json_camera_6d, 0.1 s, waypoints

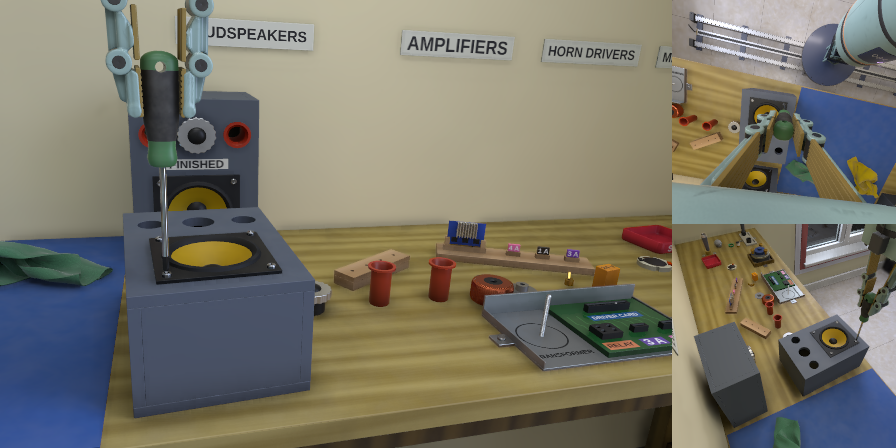R -156 -121 514, -6 95 31, -94 5 -35, 31. Camera 369, 5 -95 -31
{"arm": {"position": [-0.156, -0.121, 0.514], "rotation": [0.348, 0.308, -0.885, -0.936, 0.055, -0.349], "gripper": 0.031}}

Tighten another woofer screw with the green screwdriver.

{"arm": {"position": [-0.156, -0.114, 0.516], "rotation": [0.196, 0.317, -0.928, -0.979, 0.008, -0.204], "gripper": 0.026}}
